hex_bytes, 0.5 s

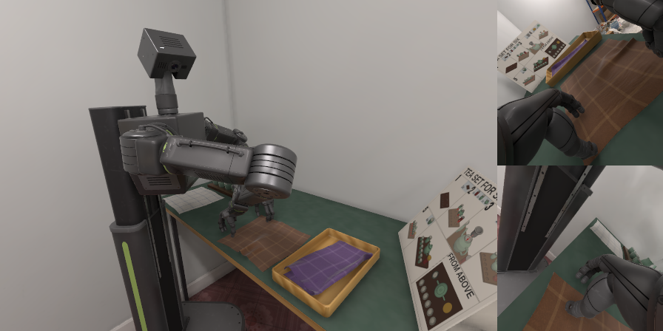R -103 460 752, -1 100 1, -66 -2 76, 40, tips 13 15 105, 20 68 106, 5 68 106, -8 34 55, -18 33 50. L 34 462 858, 1 100 -1, -65 1 76, 50, tips 11 -5 104, 20 -68 105, 5 -68 105, -8 -33 55, -18 -33 50. Base. Camera 483, -2 27 96, 100 6 0

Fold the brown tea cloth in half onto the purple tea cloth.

8097F67D78008008007448027F18008008008008008008008008008008008008008007FE7DB80080080072480A7BB800800800800800800800800800800800800800800800800
